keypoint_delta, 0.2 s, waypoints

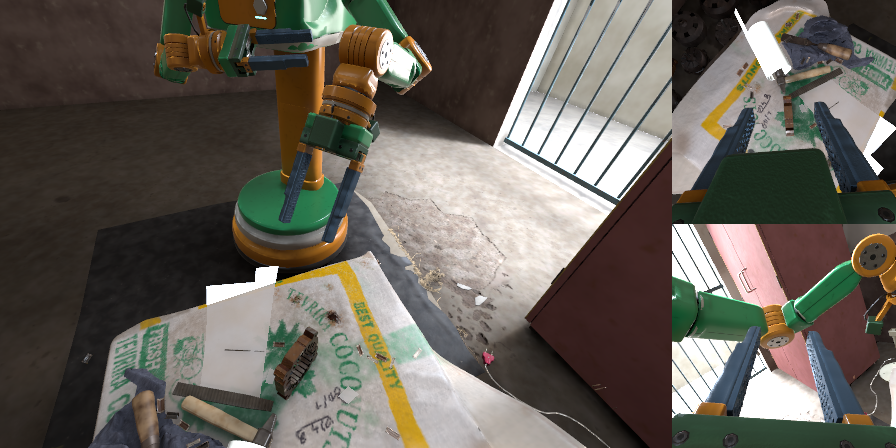R -50 113 585, 98 -12 -16, -8 49 -87, 46. L -25 270 313, -29 82 -49, -85 1 52, 60. Camera 661, 3 65 76, 100 -5 0

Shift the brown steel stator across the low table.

R489503488490475448484500468 L500500500
